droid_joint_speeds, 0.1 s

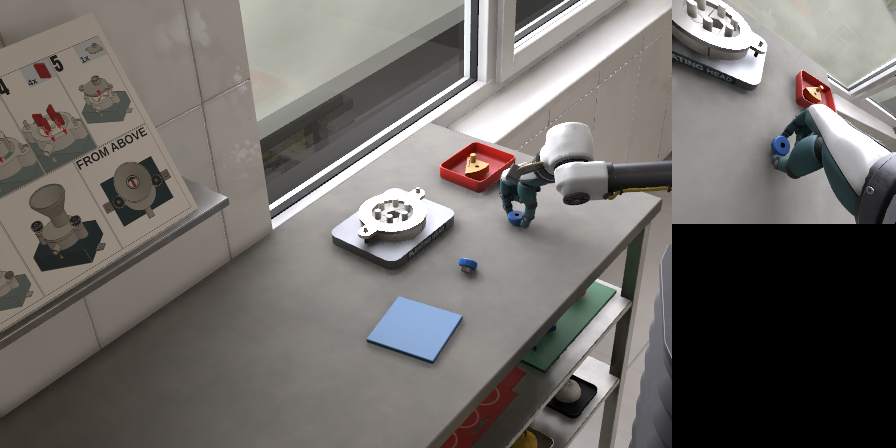R joints -16 41 109 6 -70 64, 365 -469 20, 0 0 -100, 70 -71 0, 15, tips 14 26 124, 15 68 125, 6 44 64, -10 43 57, -22 41 52. Torso joints 448. Base. Camera 272 897 972, 26 -78 -57, -96 -26 -8

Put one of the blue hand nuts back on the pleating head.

[0.38, 0.07, -0.11, 0.33, 0.12, -0.68, 0.99, 0.000, 0.000, 0.000, 0.000, 0.000, 0.000, 0.000, 0.000, 0.000, 0.000, 0.000, 0.000, 0.000, 0.000, 0.000, 0.000, 0.000, 0.000, 0.00]
